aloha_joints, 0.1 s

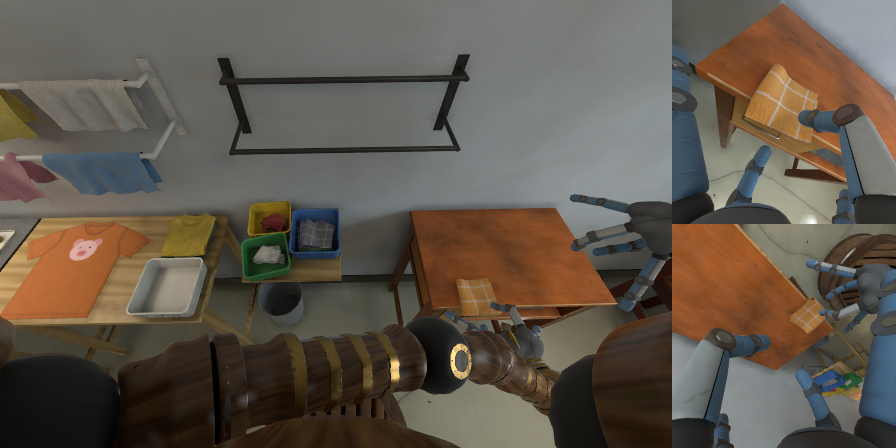R joints 100 107 -116 101 128 -58 -108, 445 -664 266, 14 34 -93, -2 94 34, 60, tips 0 -40 179, 146 0 158, 0 40 179, -146 0 157. L joints -71 67 -118 34 -132 83 116, 342 -491 10, 81 1 -58, 57 -20 79, 63, tips 0 41 179, 145 0 158, 0 -42 179, -146 0 158. Torso joints 406. Base. Head 0 54. Camera 106 -8 860, 58 0 -82, 0 -100 0
[-1.237, 1.161, -2.058, 0.593, -2.296, 1.450, 2.032, 0.32, 0.000, 0.041, 0.179, 0.145, 0.000, 0.158, 0.000, -0.042, 0.179, -0.146, 0.000, 0.158, 1.746, 1.867, -2.021, 1.766, 2.227, -1.020, -1.882, 0.31, 0.000, -0.040, 0.179, 0.146, 0.000, 0.158, 0.000, 0.040, 0.179, -0.146, 0.000, 0.157, 0.406, 0.000, 0.000, 0.000, -0.002, 0.951]

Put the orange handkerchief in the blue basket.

[-1.237, 1.157, -2.058, 0.583, -2.297, 1.441, 2.029, 0.32, 0.000, 0.041, 0.179, 0.146, 0.000, 0.158, 0.000, -0.042, 0.179, -0.146, 0.000, 0.158, 1.748, 1.865, -2.021, 1.762, 2.230, -1.023, -1.883, 0.31, 0.000, -0.040, 0.179, 0.146, 0.000, 0.158, 0.000, 0.040, 0.179, -0.146, 0.000, 0.157, 0.406, 0.000, 0.000, 0.000, -0.002, 0.951]
